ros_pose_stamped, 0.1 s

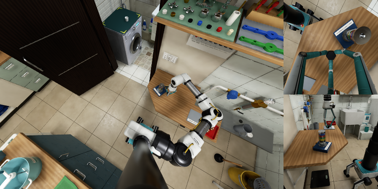R 525 -42 945, 0 0 -100, 100 -5 0, 26, tips 0 -18 198, 17 10 199, -17 10 199. Base. Camera 29 20 1963, 31 18 -93, 48 -88 0
pose: {position: {x: 0.5250, y: -0.0424, z: 0.9446}, orientation: {x: -0.726, y: -0.688, z: 0.001, w: 0.001}}
gripper: {position: 0.0256}
thumb: {thumb_x: 0.0000, thumb_y: -0.0182, thumb_z: 0.1983}
index: {index_x: 0.0173, index_y: 0.0099, index_z: 0.1986}
middle: {middle_x: -0.0166, middle_y: 0.0100, middle_z: 0.1987}
base: {forward: 0.0000, left: 0.0000, turn_left: 0.000}

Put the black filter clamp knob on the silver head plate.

pose: {position: {x: 0.5502, y: 0.0007, z: 0.9795}, orientation: {x: -0.646, y: -0.763, z: -0.003, w: 0.000}}
gripper: {position: 0.0106}
thumb: {thumb_x: 0.0000, thumb_y: -0.0031, thumb_z: 0.1933}
index: {index_x: -0.0036, index_y: -0.0021, index_z: 0.1907}
middle: {middle_x: 0.0034, middle_y: -0.0019, middle_z: 0.1907}
